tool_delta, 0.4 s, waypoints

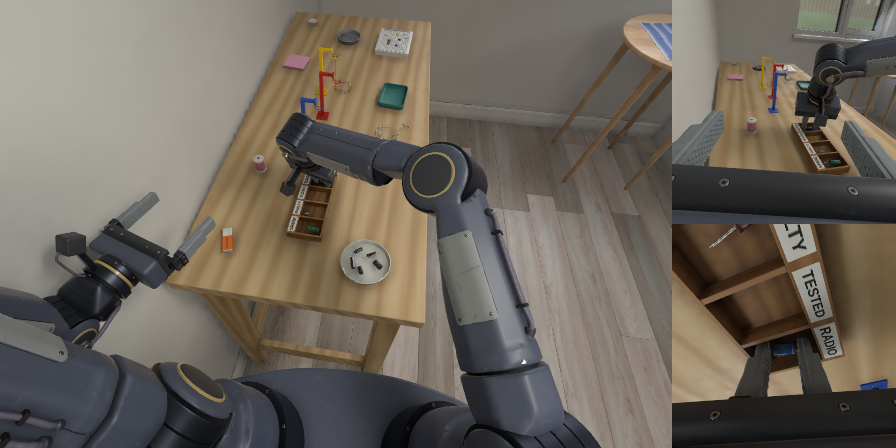R -33 659 594, 17 93 34, -89 -1 46, 24. L -261 464 346, 44 7 90, 90 -1 -44, 110. Camera 681, 0 82 57, 100 0 0

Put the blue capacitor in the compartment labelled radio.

R490498470500500500501 L500500500500500500500
